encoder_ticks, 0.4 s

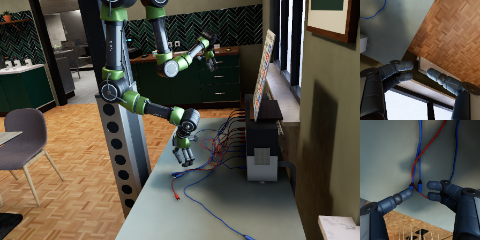R joints 0 -21 91 20 -101 45, 234 -202 52, -4 -14 -99, 72 -69 7, 25, tips 0 -21 130, 12 21 130, -12 20 130. L joints 46 -3 121 -34 -95 -115, 316 540 320, 15 5 -99, -46 89 -2, 24, tips 0 21 130, 12 -20 130, -12 -20 130. Torso joints 831. Base. Camera 510 -1214 679, -24 90 -36, 97 21 -11
2045,1813,3083,2277,898,2559,25,0,-21,130,12,21,130,-12,20,130,2572,2014,3423,1661,969,739,24,0,21,130,12,-20,130,-12,-20,130,831,0,0,2048

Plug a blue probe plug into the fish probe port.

2050,1819,3064,2282,913,2562,25,0,-22,130,12,21,131,-12,20,130,2572,2014,3423,1661,969,739,24,0,21,130,12,-19,130,-12,-20,130,831,0,0,2048
